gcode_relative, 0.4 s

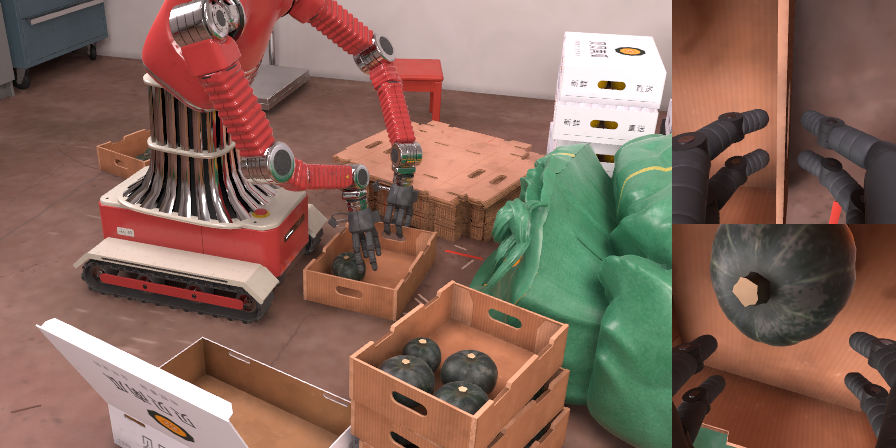R 465 67 77, 27 -12 -95, -18 97 -18, 102, tips 19 -59 146, 18 59 146, -18 59 147, -18 -59 147. L 490 260 78, -6 -8 -99, 8 99 -9, 24, tips 18 20 146, 18 -20 146, -18 -20 146, -18 20 146. Camera 984 -1733 1132, -29 84 -45, 95 33 0

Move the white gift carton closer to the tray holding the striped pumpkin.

T1 G91 G1 X-4.0 Y1.7 Z45.0 A0.0 B0.0 C0.0 S102.2
T2 G91 G1 X52.9 Y-4.4 Z1.9 A2.3 B11.4 C-0.6 S24.6
